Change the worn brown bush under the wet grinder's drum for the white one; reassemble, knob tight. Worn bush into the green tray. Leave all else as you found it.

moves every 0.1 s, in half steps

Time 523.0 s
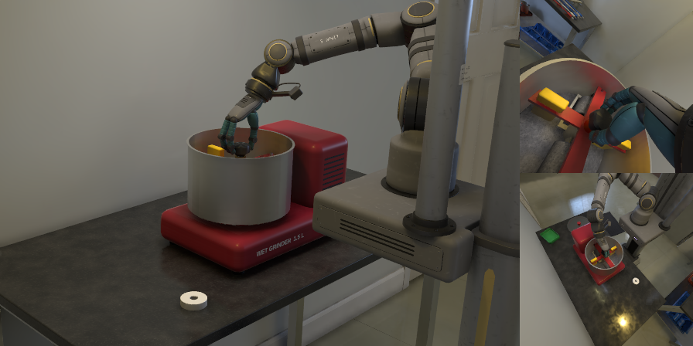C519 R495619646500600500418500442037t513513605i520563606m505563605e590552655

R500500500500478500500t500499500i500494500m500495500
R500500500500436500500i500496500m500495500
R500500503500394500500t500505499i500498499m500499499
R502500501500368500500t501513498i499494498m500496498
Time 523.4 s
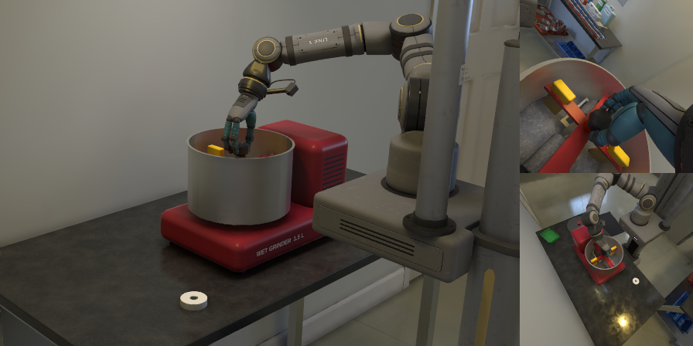C519 R495619646500600500447500415035t513514604i520561606m505561605e585559658

R502500501500362500500t501520496i499490497m500492497
R503500500500360500500t501520496i498488497m500490497
R502498501500360500500i499487497m500490497e376534475
R502498501500360500500
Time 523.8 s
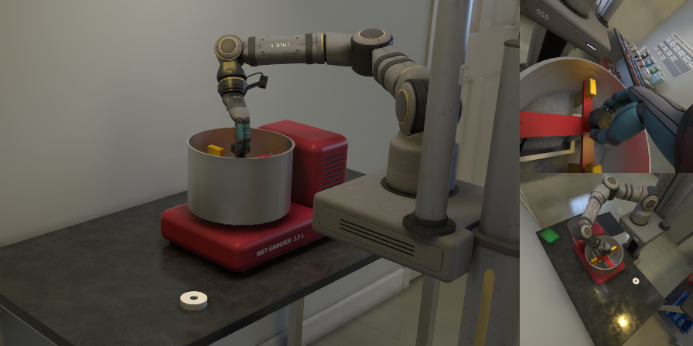C519 R495619646499600500517500402032t513516604i520561605m505560605e564567657

R502500501501360498500e400502455
R502500501503362500500i498487497e413466447
R500500503503362500500e431436438
R500498503500362500500e451418434
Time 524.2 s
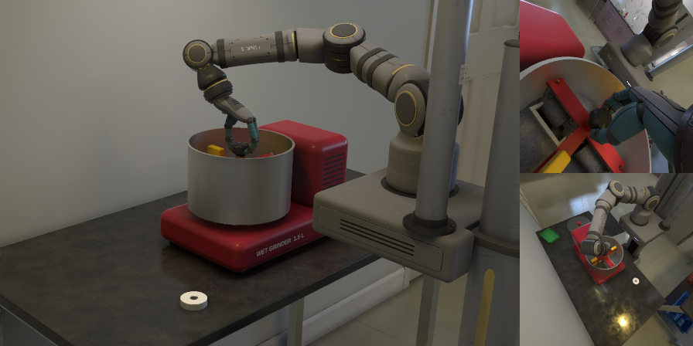C519 R495619646500600500590500456032t513516604i520561605m505560605e549564649

R499498502500360500500e469408432
R499498504500360500500e492414445
R500500503500360500500
R498500503499360502500
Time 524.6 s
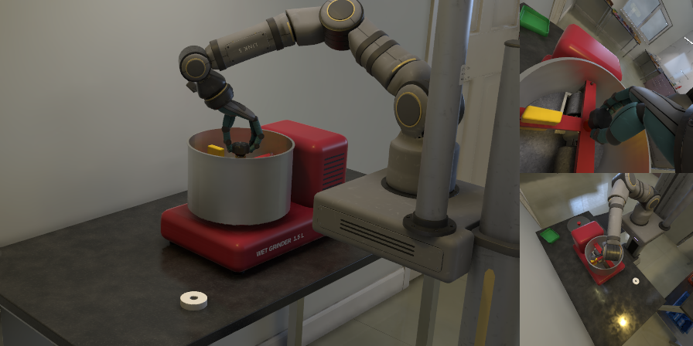C519 R496619646500600500593500536032t513516604i520561605m505561605e546550639

R499500502499360502500
R499500502500360503500
R499500502500360503500
R497500500499360502500e588444500
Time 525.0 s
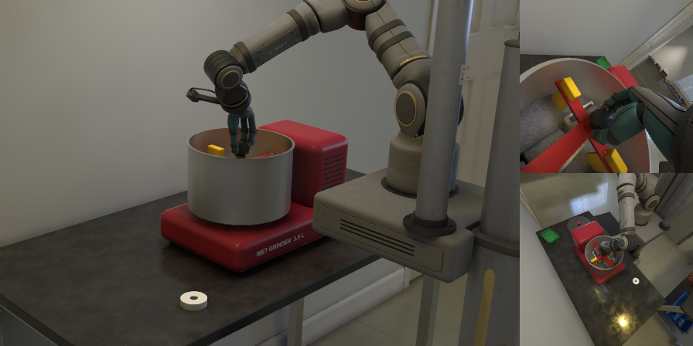C519 R496619646500600500536500593032t511516604i520561605m505561605e555539638

R497500500499360502500
R498500499499360502500e607462504
R498500499499360502500
R500500497499360502500t505520495
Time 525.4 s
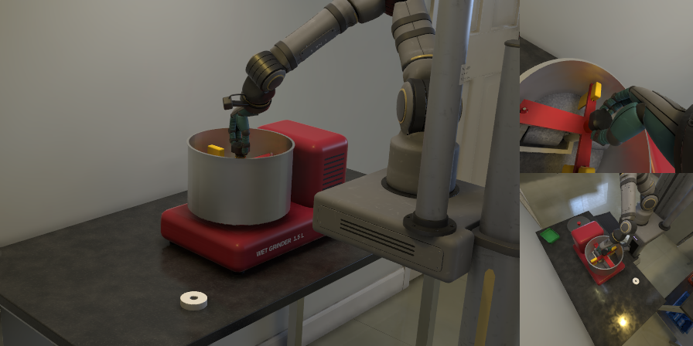C519 R495619646500600500455500589032t511515604i520560605m505560605e572532638

R501500498499364502500e606510523
R502502497499372502500
R500500497499384502500e578550545
R500500497500420503500
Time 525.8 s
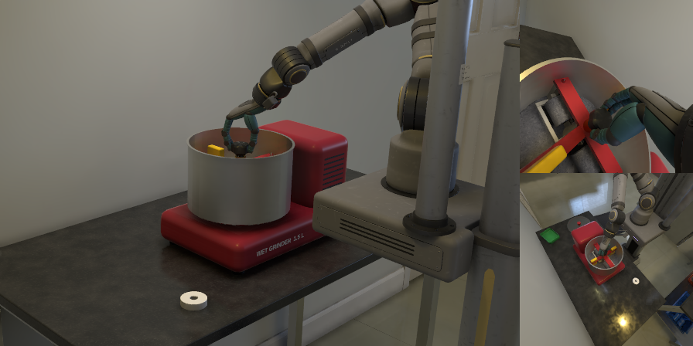C519 R495619646501600500406501535032t513515604i520560605m505560605e589535643

R500500497500458503500
hold
hold
hold
R501500498t502516497i499490498m500493498
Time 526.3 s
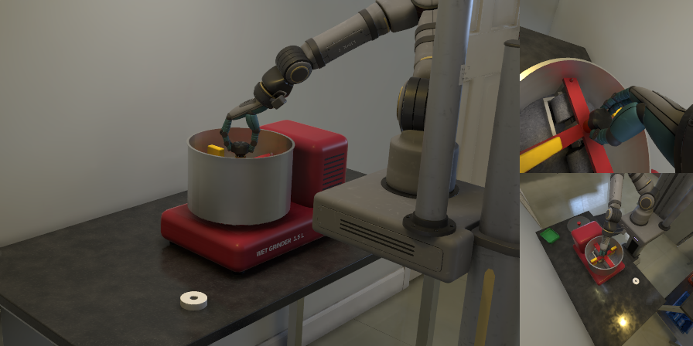C519 R495619646499600500403499525032t513515604i520560605m505560605e592538645

R501498498498508499500t501506499i500496499m500497499
R501498498500538497500t500499500i500501500m500501500
R501500498500572497500t500499500i500501500m500501500e451450458
R501500498500602497500t501498500i500502500m500502500
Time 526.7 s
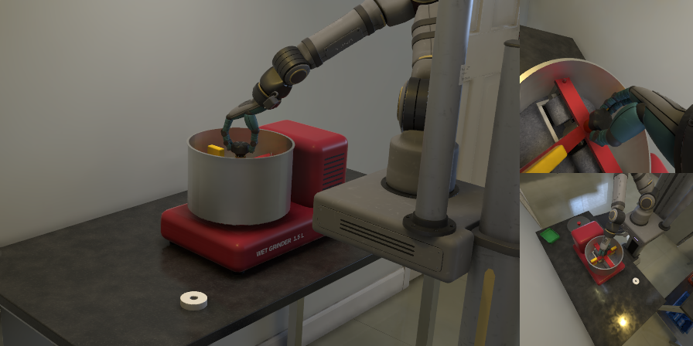C519 R495619646501600500412501548036t512513604i520562605m505562605e589534642

R500500500500620500500t501498500i500502500m500502500
R500498503502628501500t500495500i500506500m500505500e406484474
R502498501502630501500t500497500m500505500
R502498501503632500500
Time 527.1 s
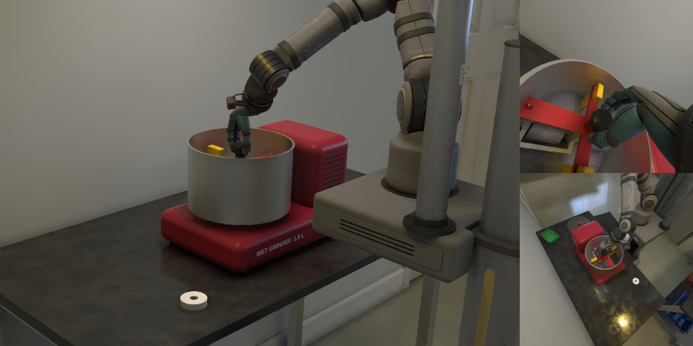C519 R495619646499600499468501595044t513510604i520567605m505567605e574530637

R502498501501632498500m500502500
R500498500501630498500e401546502
R501500498500630497500
R503500500500630497500t500501500
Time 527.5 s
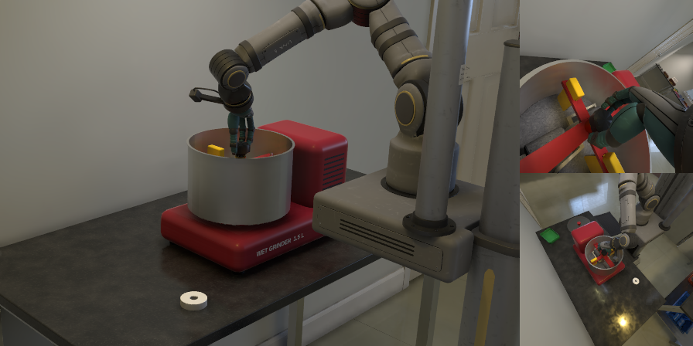C519 R495619646499600499544501590045t513510604i520568605m505568605e557537637

R503500500500630497500
R502500501501628498500
R500500500501628498500
R502500501501628498500
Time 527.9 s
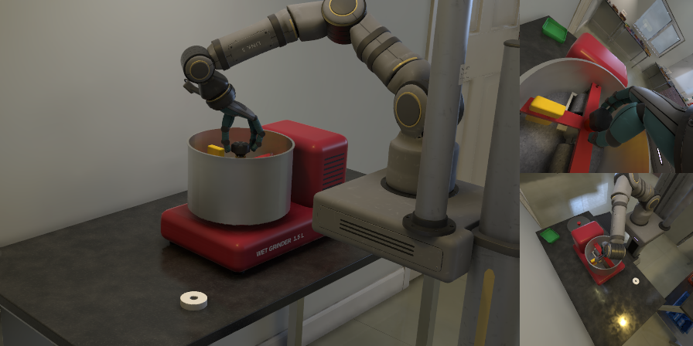C519 R495619646500600500595501533044t513511604i520568605m505568605e547546637

R502500501500628500500
R502500501500628500500
R502500501500628500500
R500500503500628500500
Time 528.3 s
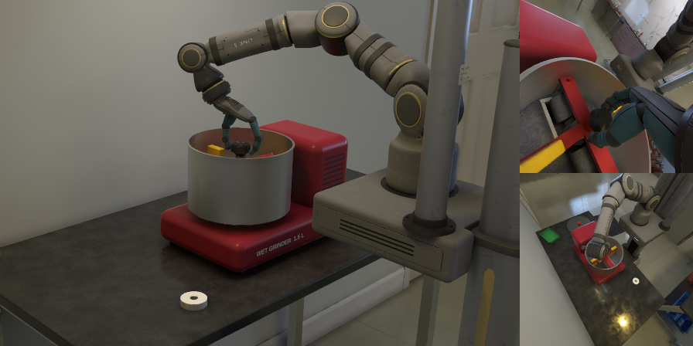C519 R495619646499600500590501457044t513511604i520568605m505568605e544553640

R500498503500628500500e547518548
R502500501498628499500e573524563
R502500501498630499500e599530571
R502498501500630500500e615534570
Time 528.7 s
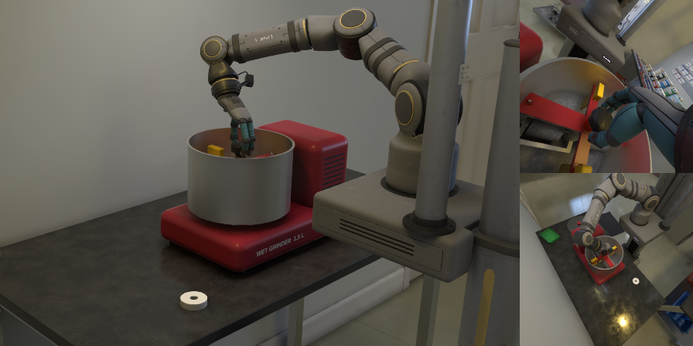C519 R495620646500600500535500406044t513511604i520568605m505568605e555556649

R502498501500630500500e627538562
R502496501499628502500e634540549
R500496500499628502500e630522530
R500496500499602502500
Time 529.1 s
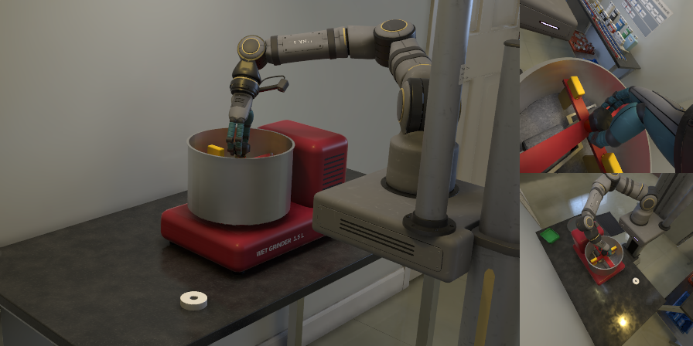C519 R495619646500600500460500408044t513511604i520568605m505568605e577562658

R501496498499560502500
hold
hold
R499500502500500500500
Rt500501500i500499500m500499500
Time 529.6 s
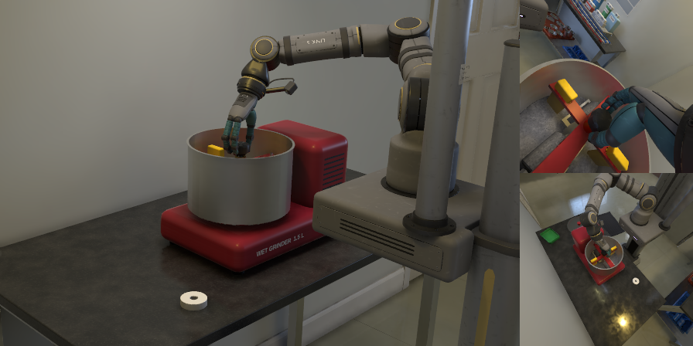C519 R495619646500600500445500417044t513511604i520568605m505568605e584561658

R500500500t500505500i500495500m500495500
R500500500500498500500
Rt500505500i500495500m500495500
Rt500499500i500495500m500495500
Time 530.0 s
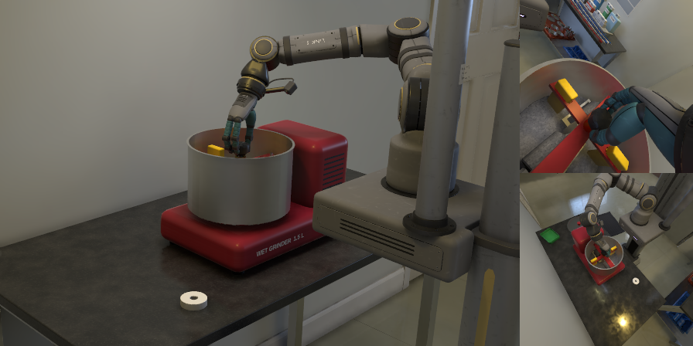C519 R495619646500600500445500416036t513514605i520563605m505563605e584561658

R500500500500472500500i500495500m500495500
R500500500500432500500t500501500i500499500m500499500
R500500500500394500500t500511499i499497499m500497499
R500500500500376500500t501519496i499494498m500494497
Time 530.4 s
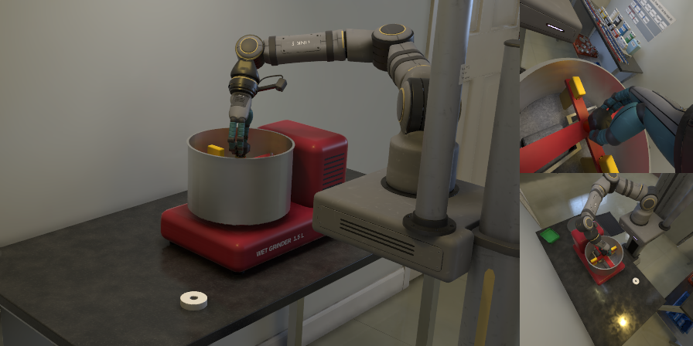C519 R495619646500600500483500401034t513515605i520562605m505561605e576564659

R502500501500370500500t501518496i499491498m500493497
R500500500500370500500t501519495i499490498m500492497e389520467
R500498500500370500500i499489498
R500498500502370501500e416484453
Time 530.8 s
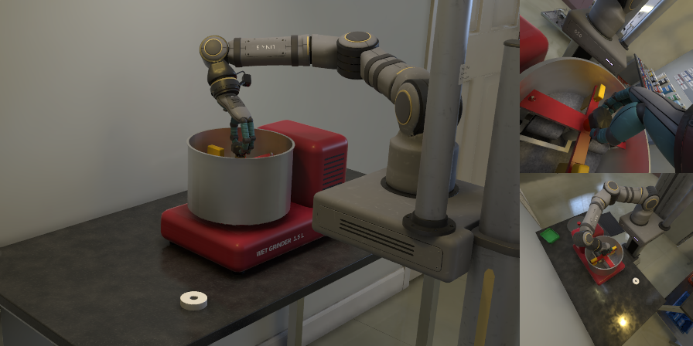C519 R495619646499600499557500418032t514517604i520562605m505561605e557568654

R500498500502370501500t500518496e428452445
R502498501502370501500t500515497i499491498m500493498e445426439
R502498501502372501500t500517496i499489498m500492498e460416438
R502498501500372500500t500518496e478416441
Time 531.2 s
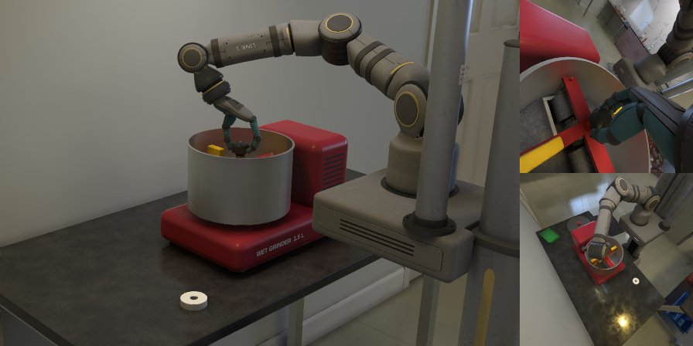C519 R495619646499600500596501472032t513517604i520562605m505561605e546559645

R500498503500372500500
R500500503500370500500
R500500503500370500500t501515497i498490498m500492498
R500498503502370501500t501512497i498491498m500493498
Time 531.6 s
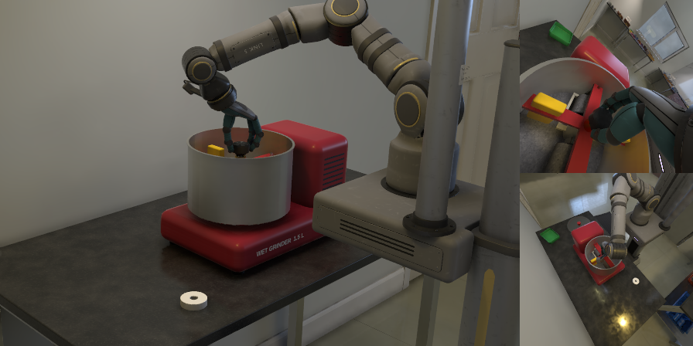C519 R495619646500600500583500556032t512517604i520562605m505562605e547547639

R499498502499370502500t502515497m500492498
R499500502499370502500t502517496i499490498
R499500502500372500500t502519495m500491497
R499500502500372500500
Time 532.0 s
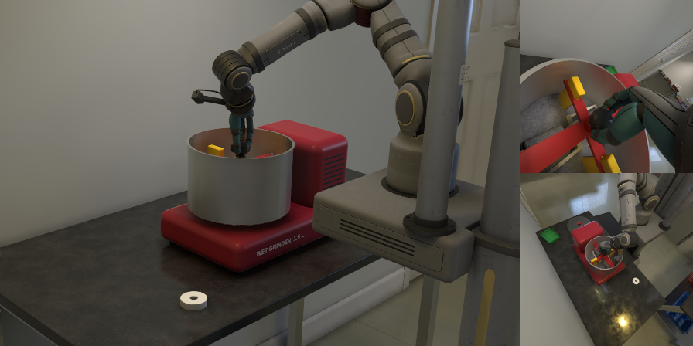C519 R495619646500600500520500598032t512516604i520562605m505561605e558537638

R499500502500372500500e598460503
R499500502499370502500
R500500500499370502500e607488514
R500500500497372500500
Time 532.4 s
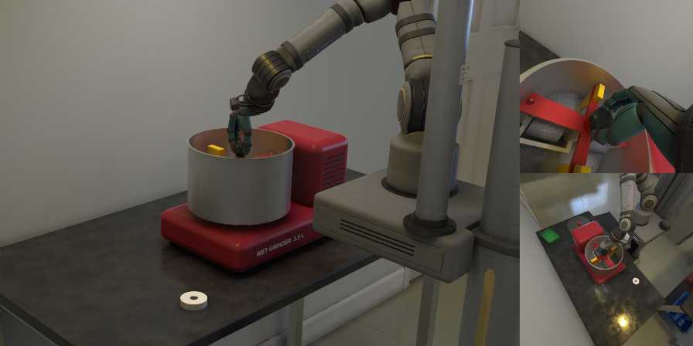C519 R496619646500600500446500584032t512516604i520562605m505561605e575531638

R498500499497376500500t503516497i499492499m500494499
R498500499499382502500t503517496i499490498m500492498e582538536
R498498499500400503500t503518496
R499498502500436503500
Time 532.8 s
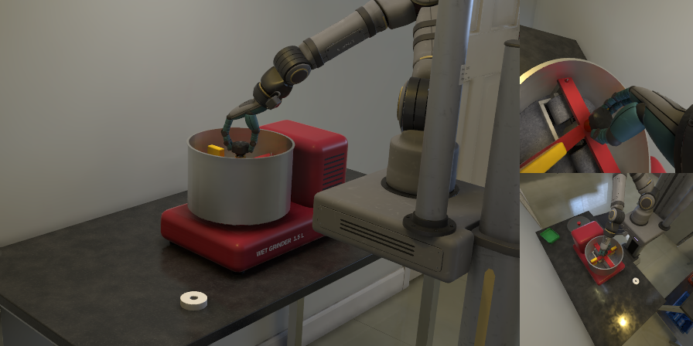C519 R496619646500600500407500537032t512517604i520562605m505561605e590536644

R497500500499470502500
R497500500t502514497i499491498m500493498
Rt502513498i499492499m500494499
Rt502515497i499492498m500493498
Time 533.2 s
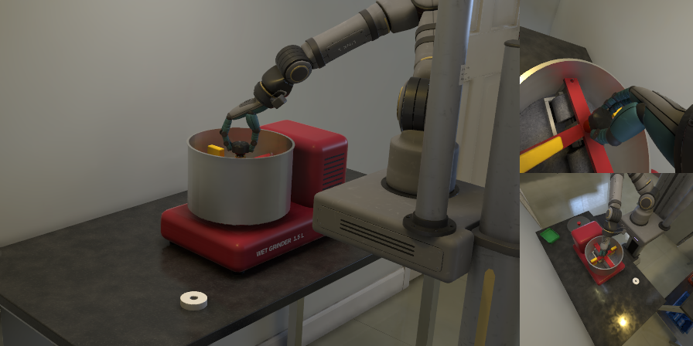C519 R495619646500600500403500524032t513516604i520562605m505561605e593539646

R500494500t502519496i499490498m500492498
R500474500
R503454502
R511436508500504500500t502515497i499492499m500494498
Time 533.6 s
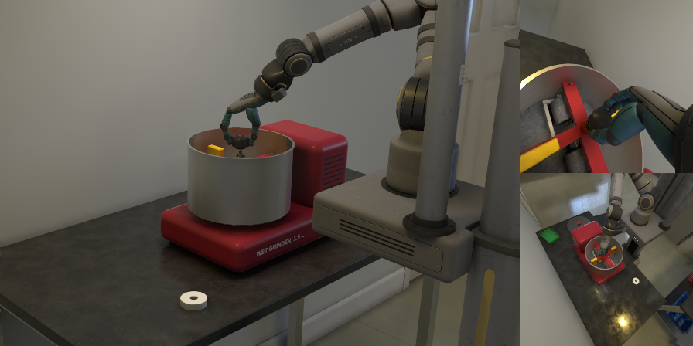C519 R495615646500600500403500525032t513516604i520561605m505561605e594539645

R528434522498508499500t502513498i499493499m500495499
R557444544498518499500m500495498
R585462564498526499500t501516497i499491498m500494498
R603476576500532500500t501518496i499490498m500493498
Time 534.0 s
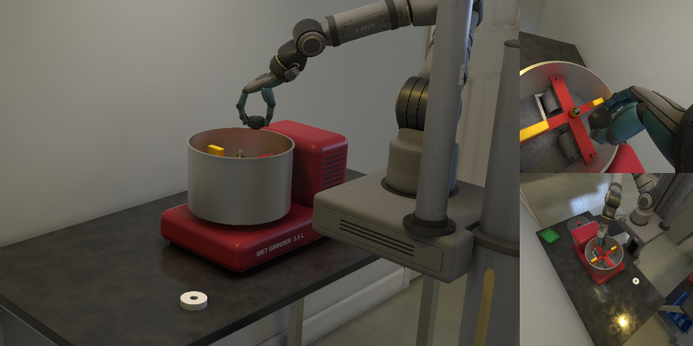C519 R503606652500600499406500533032t513516604i520562605m505561605e605539642

R609484581501534498500t501519495m500492497
R608490583501536498500
R608494583500536497500
R607502582498534499500m500492498e562512453
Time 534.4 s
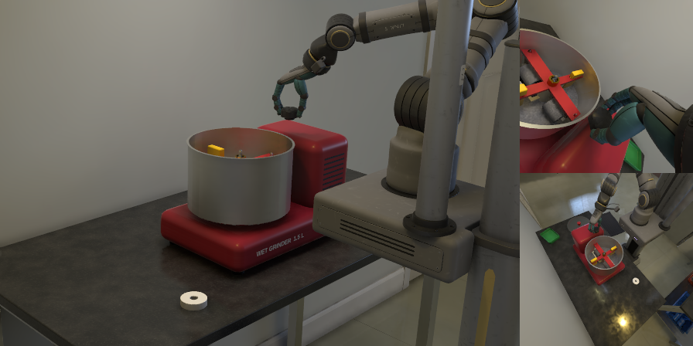C519 R525603668500600500416500554032t513516604i520562605m505561605e620541634

R596516572498530499500e547510460
R567540551501522498500t501515497i499492498m500494499
R535556527501512498500t501514497
R512556511i499491498
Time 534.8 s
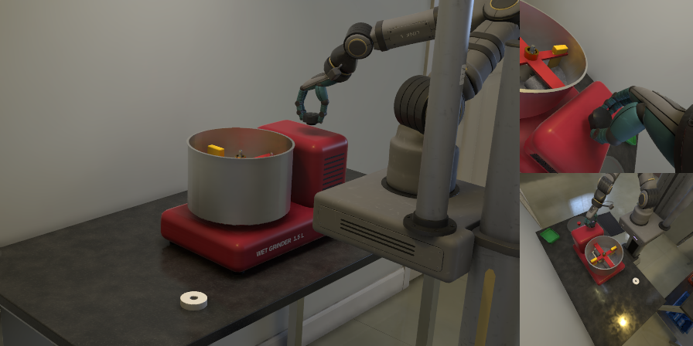C519 R536610676500600499423501564032t513516604i520562605m505561605e626542629

R502544504t501512497i499492498m500494498
R500524500
R498510499
Rt501513498i499493499m500495499
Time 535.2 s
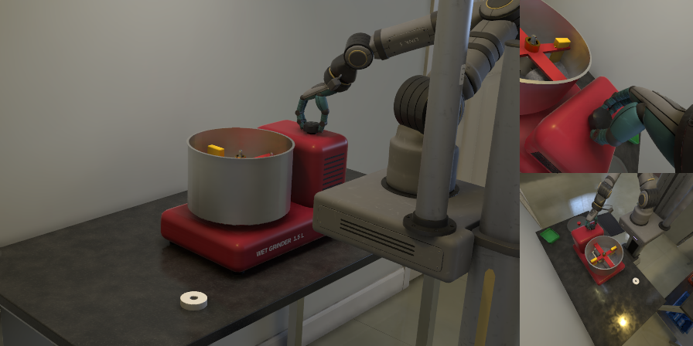C519 R536615676500600499423501564032t513516604i520561605m505561605e625542630

hold
hold
R499500502
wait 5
R499502502
hold
hold
R499500502
R499500502500498500500t500506499i500497499m500498499
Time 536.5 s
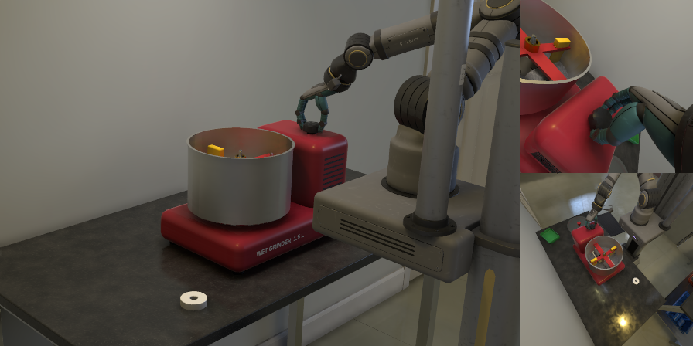C519 R536614676500600500423501564032t513516604i520562605m505561605e625542630

Rt500499500i500501500m500501500
R499498502
R499480502t500498500i500502500m500502500
R496460499t500498500i500502500m500502500
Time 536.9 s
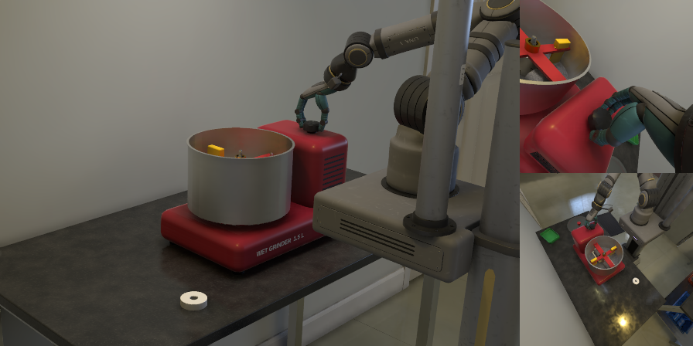C519 R536613677500600500423501563037t513514604i520564605m505563605e625543630

R485444490500502500500t500496500i500504500m500504500
R469444478t500493500i500507500m500509500
R441460459t500494500i500507500
R416480442t500496500
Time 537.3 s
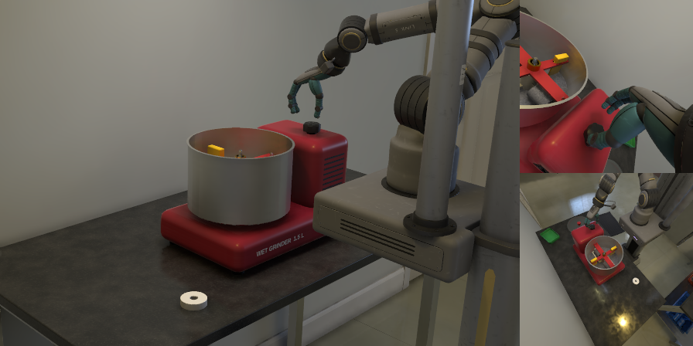C519 R530604672500600500423500564050t513508604i520570605m505571605e624540629

R398496429t500499500
R394504424m501500500e403444510
R396514425
R398522426
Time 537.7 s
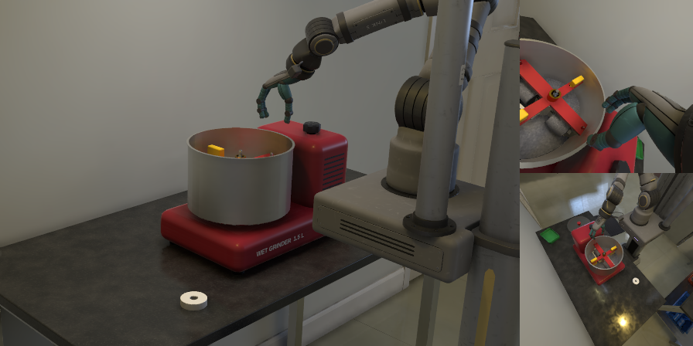C519 R512606659501600500423501564051t513507604i520572605m506571605e608531631

R404526431
R413526439
R432520450
R449514465
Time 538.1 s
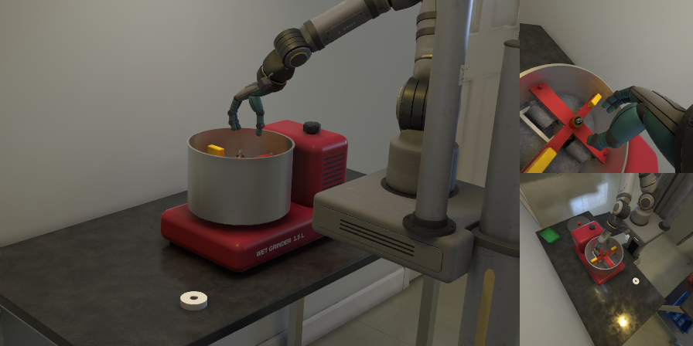C519 R498610649501600500423501564051t513507604i520572605m506571605e590526632

R472508481
hold
hold
hold
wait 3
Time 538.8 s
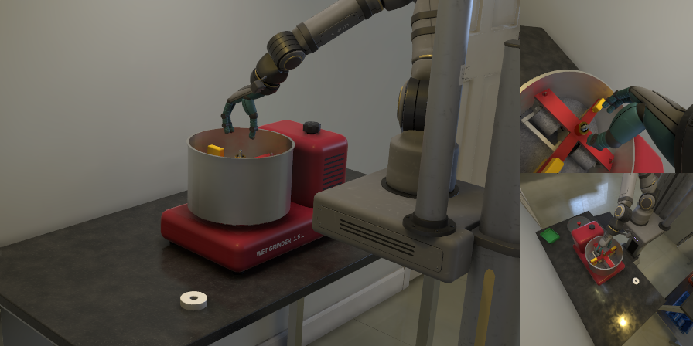C519 R495611647500600500423501564051t513507604i520572605m506571605e586526632

R500518500t500505500i500495500m500495500
R501538498502500501500
R501556498t500505500i500495500m500495500
R501562498t501510499i499496500m500496499
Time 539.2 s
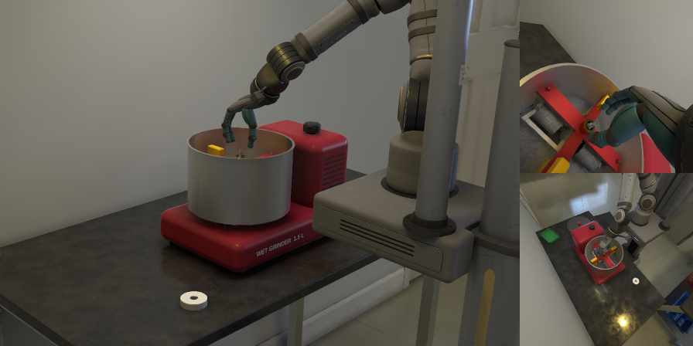C519 R495617647500600500423500564042t513512604i520567605m506566605e583526632

R503560500t500501500i500498500m500499500
R502552501t500508499i500496499m500496499
R502532501t499497500i500501500m500501500
Ri500501500
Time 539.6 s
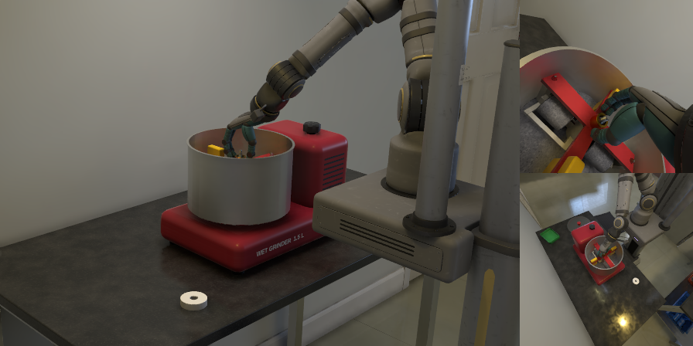C519 R495625646500600500423500564035t513516604i520564605m506564605e579529636

Rm500502501
R500500500
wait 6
R502498501
hold
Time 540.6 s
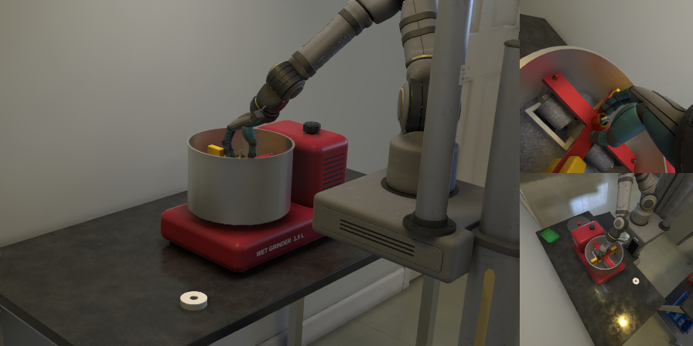C519 R495625646500600500423500564040t512513604i520566605m506566605e579530637

hold
hold
Rt500503501i500498501m500497500
Rt500505501i500495501m500494500
Ri500495500
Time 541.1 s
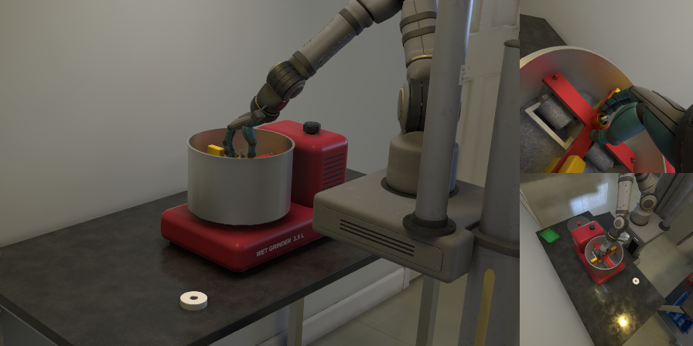C519 R496625646500600500423500564034t512516605i520563606m506562606e579529636

Rt500505500i500494500m500494500
Rt500506500i500493500m500494500
Ri500494500m500494500
Rt500506500i500493500m500494500
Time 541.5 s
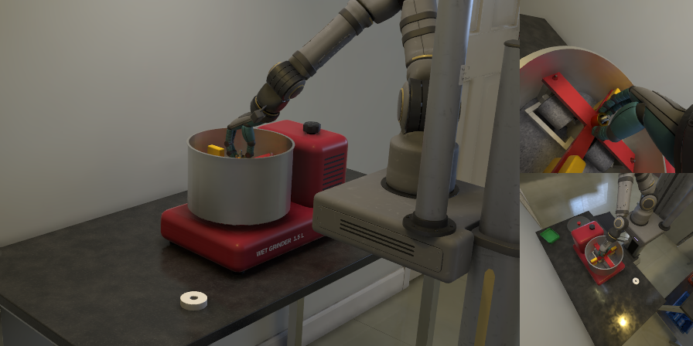C519 R496625646500600500423500564022t512521605i520556606m506556606e579529636

Rt500505500i500493500m500494500
Rt500501499i500497499m500499499
Rt501506498m500498498
Rt501510497i499497498m499497498
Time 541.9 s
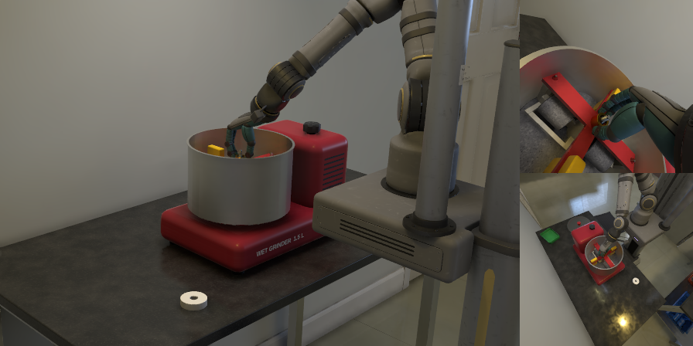C519 R496625646500600500423500564019t512522605i520553606m506554605e579529636

Rt502513496i499495498m499495498
R500496503t501511497
R500478503i499494498
R500456503
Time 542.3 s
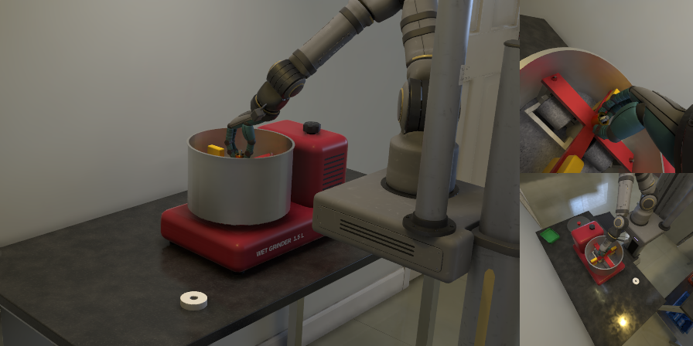C519 R496624646500600500423500564016t513524604i520554605m505553605e579529636

R500434500e526470459
R500422503e535472461
R510422514500504500500e543480469
R520430534500510500500
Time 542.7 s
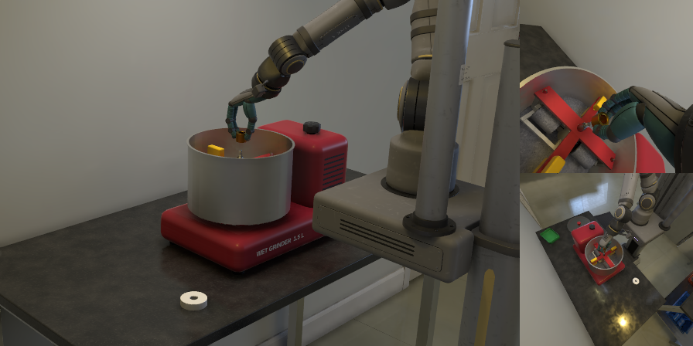C519 R496611648500600501424499565016t512524604i520554605m505553605e584524629

R541448563500520500500
R558464589500528500500
R569476607500534500500
R575484613500536500500
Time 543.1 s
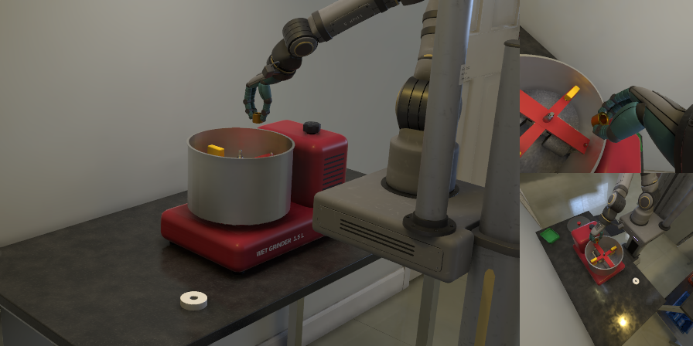C519 R506604662500600501436499577016t512524604i520554605m505553605e593524628

R575490613500538500500
R575494613500538500500
R573504609500536500500
R564514601500532500500
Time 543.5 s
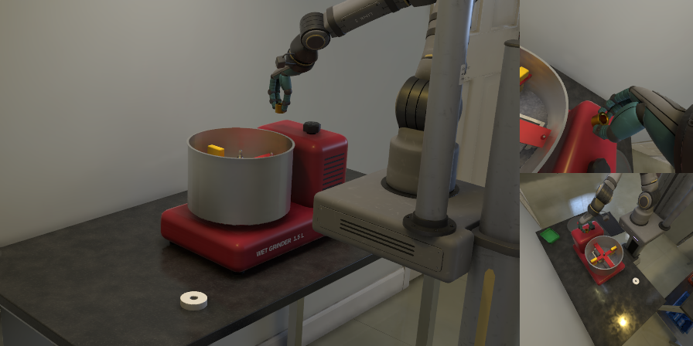C519 R519604682499600500454500589016t512524604i520554605m505553605e599526629

R546536571500522500500
R524552539500512500500
R508554513
R502544504501502498500
